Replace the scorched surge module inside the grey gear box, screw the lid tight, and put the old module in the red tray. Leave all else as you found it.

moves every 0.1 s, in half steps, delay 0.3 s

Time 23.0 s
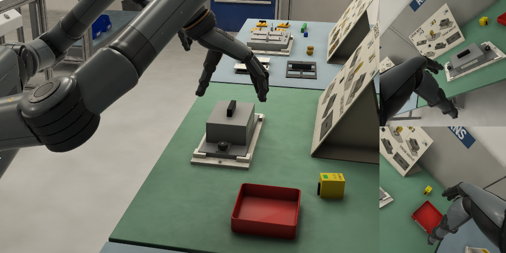C523 R517597518500600500600500497096t517487622i529606624m506607625r482607621e448579446 L480606634500600500400500503096t517513622i529394623m506393625r482393621e393617661

hold
B503500506
B511500521
B520501540
R508504506 L504504505 B526501554
B527501556
R500500504 L500502504 B524501549
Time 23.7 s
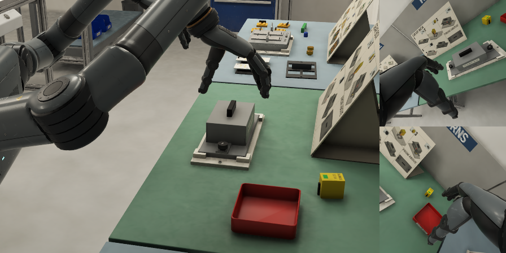C523 R521596526500600500600500503096t517487622i529606624m506607625r482607621e458579451 L478605639500600501400500497096t517513622i529394623m506393625r482393621e390617663

B518501535
B508500515
R496496492 L498496493
hold
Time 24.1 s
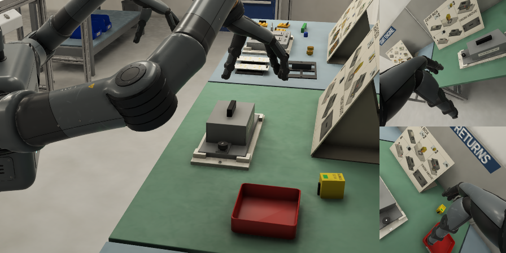C523 R532597552499600499598501518096t517487622i529606623m506607625r482607621e480579467 L472606657500600500402500482096t517513622i529394623m506393625r482393621e381617665

hold
hold
hold
hold
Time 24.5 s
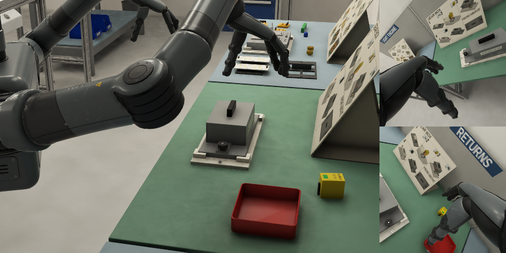C523 R532597550500600500598500518096t517487622i529606623m506607625r482607621e480579467 L472605656500600500402500482096t517513622i529394623m506393625r482393621e381617665

R498500499
hold
hold
hold
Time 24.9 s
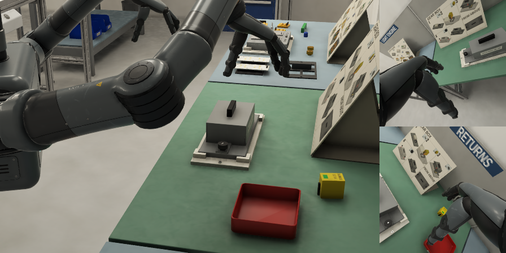C523 R532597551500600500598500518096t517487622i529606623m506607625r482607621e480579466 L472606656500600500402500482096t517513622i529394623m506393625r482393621e381617665

Lr500501500
Lr502518501
Lr504547491
Lr505563462
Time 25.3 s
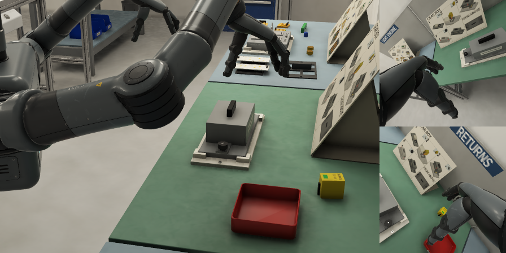C523 R532597551500600500598501518096t517487622i529606623m506607625r482607621e480579467 L472606656500600500402500482096t517513622i529394623m506393625r482393621e381617665

Lr503546446
Lr501520457
hold
Lr500500494
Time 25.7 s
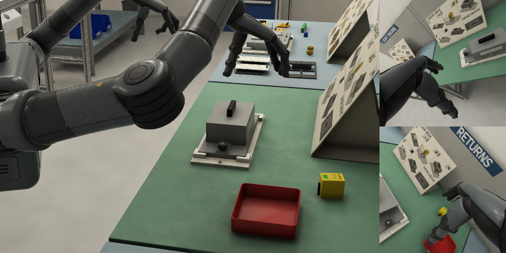C523 R532597551500600500598501518096t517487622i529606623m506607625r482607621e480579467 L472606656500600500402500482096t517513622i529394623m506393625r487460578e381617665

L501500498r500500498
Rr500499500
Rr502482501
Rr504452490
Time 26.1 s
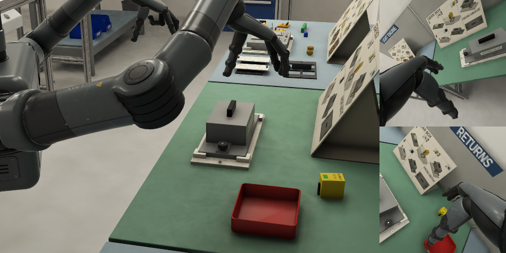C523 R532597551500600500598500518096t517487622i529606623m506607625r482607621e480579467 L472606656500600500402500482096t517513622i529394623m506393625r487460567e381617665

Rr505438462
Rr503455450
Rr501481461
Rr500497480 L499500502
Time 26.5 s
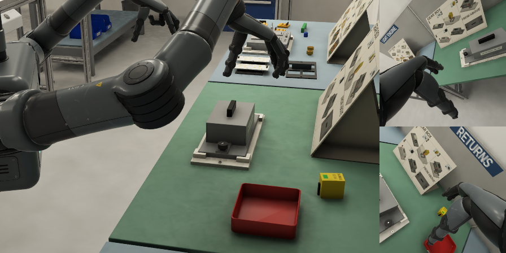C523 R532597551500600500598500518096t517487622i529606623m506607625r487549599e480579467 L472606656500600500402500482096t517513622i529394623m506393625r487460567e381617665

Rr500500492
R499502502500502500500t500502501i500498501m500498500r500500495 L503500500t500498501i500502501m500502500
R496528512500514500500t500507502i499493501m500492500 L533512490500504500500t500493502i499507501m500508500
R491562524500528500500t500511502i499489501m500488500 L570526479500510500500t500489502i499511501m500512500
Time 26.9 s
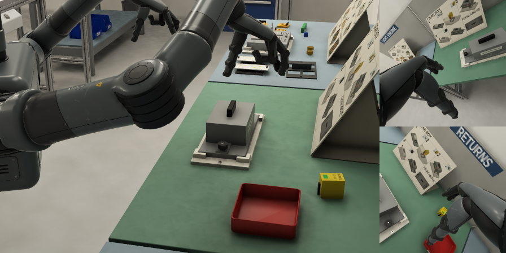C523 R532597551500600500598500518096t517487622i529606623m506607625r487541569e480579467 L472606656500600500402500482096t517513622i529394623m506393625r487460567e381617665

R491584531500540500500t500510501i499488500m500488500 L596536472500514500500t500490501i499512500m500512500
R490594535500544500500t500511500i499490500m500489500 L606540469500514500500t500489500i499510500m500511500
R488594534500542500500t500509501i500497501m500497500r500500499e508512529 L604540472500514497500t500491501i500503501m500504500r500500499e557454502
R488592531501538498500t500499500i500499500m500499500r500499500e513530551 L599538474498514496500t500501500i500501500r500500499e583516495
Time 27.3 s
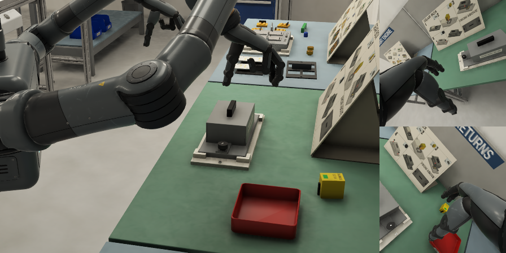C523 R530609555499600500600501499082t517497624i528595625m506596625r487541567e482581471 L485611652499600500401499489081t517503624i528405625m506404625r487460567e386609666

R488586528500532500500t500502500i500499500m500498500e513544548 L603538469498514496500t500498500i500501500m500502500r500499500e607552488
R490586523500524500500t500514500i500493500m500492500r500500499 L613542467500514497500t500486500i500507500m500508500r500500499
R490574513500514500500t502534496i499485500m500483498r500500497 L615548464501514498500t500501499i500501500m500502500r500500501
R489562504500506500500t500499499i500500499m500501500r500501500 L610554464502514497500t500500499i500501500m500501500
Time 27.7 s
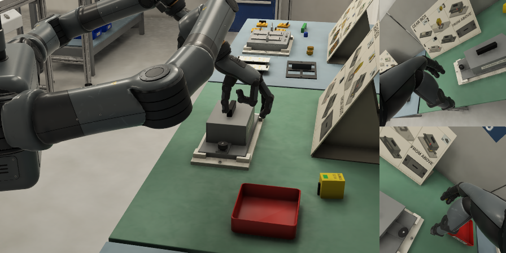C523 R527629562500600500595500470072t517502624i528590625m506591625r487540567e485588482 L507619647499600499400499499072t517498624i528410625m506409625r487460566e404608666

R492542501i500505499m500505500r500500501 L598556470501512496500t500506499i500498499m500497500
R496518502m500509501r500500502 L580558479500508497500i500499500
R499502502500500500500 L564556487i500499500
R499498502 L549552493
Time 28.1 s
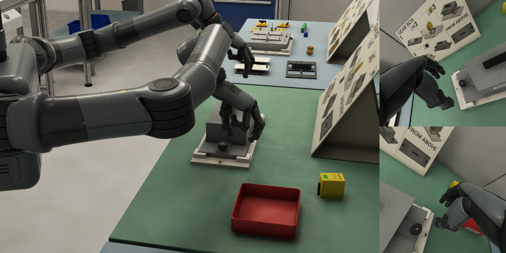C523 R526643564500600500593500463056t517513624i527586625m506586624r487540566e486593485 L531631640499600500400499509066t517495623i527412625m506412625r487460567e425615658

L531536496
L514516498
L503502500501500498500
hold
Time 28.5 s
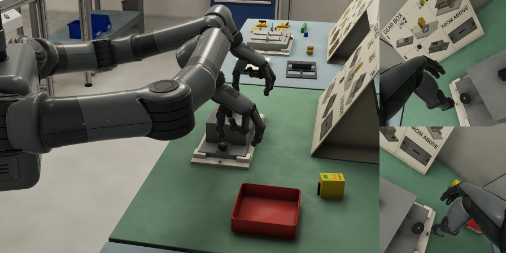C523 R526643564500600500593500463067t517505623i527589624m506589625r487540567e486593485 L543642638499600500401499511068t517496623i527411625m506411625r487460567e433619652

hold
hold
hold
R501500498
L500498497
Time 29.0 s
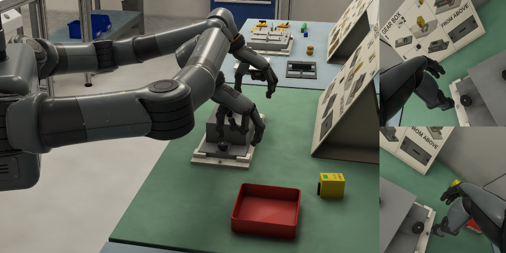C523 R525643564500600500593500463067t517505623i527589624m506589625r487540567e486593485 L543642638500600500401500511068t517496623i527411625m506411625r487460567e434619652

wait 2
L500500500
R498502499 L500504500
R497520500 L502524501
R496538502 L502542504
R498542506 L500546503
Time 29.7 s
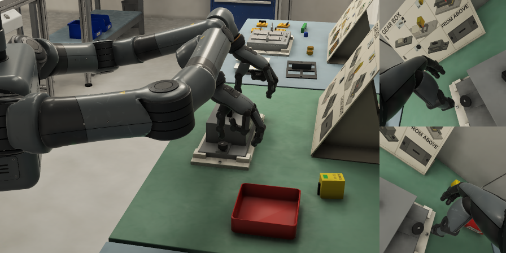C523 R526643564500600500593500463067t517505623i527589624m506589625r487540567e486593485 L543642638500600500401500511068t517496623i527411625m506411625r487460567e434620652

R505536507 L497538498
R515522510 L487520487
R526506513 L478504480
R525498517 L477498477
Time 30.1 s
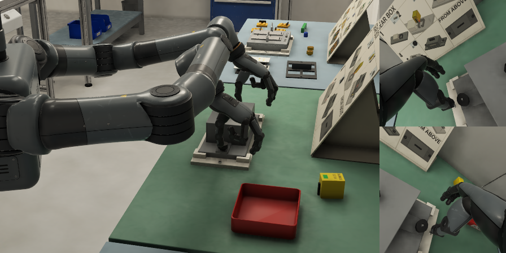C523 R525651565500600500593500463067t517505623i527589624m506589625r487540567e486597486 L543650638500600500401500511068t517496623i527411625m506411625r487460567e432623651

R518498519 L484500475
R510498523t505499501 L495500473t505500501
R499498527t505497501 L505500474t506498501
R489500524t505495501 L517498475t506495501
